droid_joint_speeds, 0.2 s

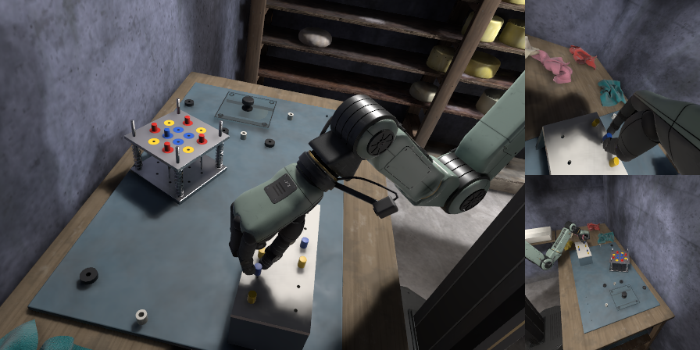R joints -33 16 112 1 -86 -1, 555 338 1028, 6 5 -100, 82 56 8, 0, tips 19 42 149, 22 69 150, 8 53 83, -14 49 74. Torso joints 732. Base. Camera 547 664 1493, 5 -75 -66, -98 -17 12

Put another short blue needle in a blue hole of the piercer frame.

[0.00, 0.21, 0.20, 0.00, -0.41, 0.01, 1.00, 0.000, 0.000, 0.000, 0.000, 0.000, 0.000, 0.000, 0.000, -0.006, 0.000, 0.003, -0.009, 0.000, 0.000, 0.000, 0.00]
